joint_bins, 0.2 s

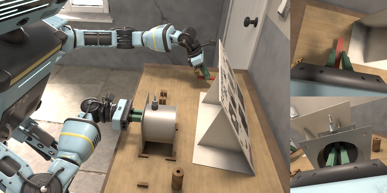R joints 89 14 -83 112 -30 -88 -100, 570 23 117, 99 10 -1, 10 -99 0, 13. L joints 105 42 -57 60 -118 70 14, 747 416 77, 53 -2 -85, 2 -100 4, 20. Torso joints 329. Base. Camera 704 -557 637, -21 78 -59, 97 25 -1

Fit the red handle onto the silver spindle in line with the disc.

128 128 128 128 128 128 128 0 126 143 135 161 146 140 117 1 128 128 128 128
